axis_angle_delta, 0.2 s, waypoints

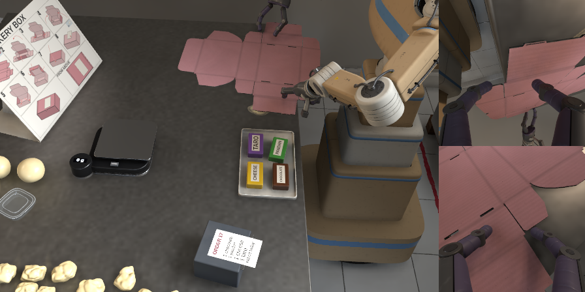R 427 -248 21, 32 59 -74, 75 -63 -18, 58, tips 0 -38 146, 0 37 146. L 339 140 20, 21 -58 -79, 96 -1 26, 60, tips 0 39 146, 0 -38 147. Base. Camera 538 1418 1114, 3 -69 -72, -100 -5 2

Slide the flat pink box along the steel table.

right position: -1.6 0.2 -0.3; rotation: -0.09 0.34 0.94 1.4; gripper: 6.0; thumb: 0.0 0.0 -0.1; index: 0.0 0.2 0.1
left position: -1.4 -1.4 0.0; gripper: 6.1; index: 0.0 0.0 0.0
base: 0.0 -0.1 0.0
